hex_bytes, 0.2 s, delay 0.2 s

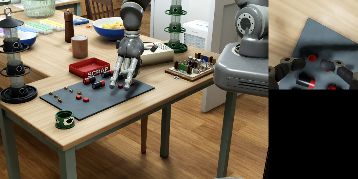R -8 608 1423, -1 100 -4, -37 -4 -93, 31, tips 0 -29 158, 30 124 157, 0 26 160, -30 122 159. Base. Camera 1403, 0 42 91, 100 -1 0

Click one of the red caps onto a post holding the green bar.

8007F988C8017E47FFCC3800800800800800800800800800800800800800800800
